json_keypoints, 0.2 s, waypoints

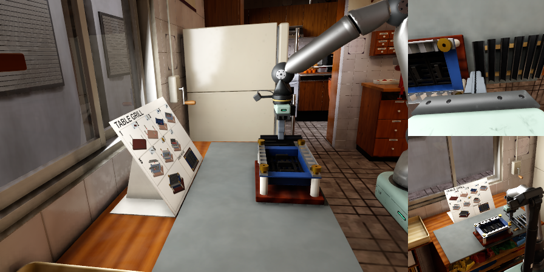R 459 -107 117, 0 0 -100, 0 -100 0, 2. Base. Camera 568 865 410, 17 -94 -29, -98 -17 -5
{"arm": {"points": [459.6, -107.1, 237.0, 459.1, -96.2, 117.0, 459.1, -118.0, 117.0]}, "base": [0.0, 0.0, 0.000]}

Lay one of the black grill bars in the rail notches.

{"arm": {"points": [460.4, -105.1, 253.5, 459.9, -95.0, 133.5, 459.9, -115.3, 133.5]}, "base": [-0.2, 0.0, 0.000]}
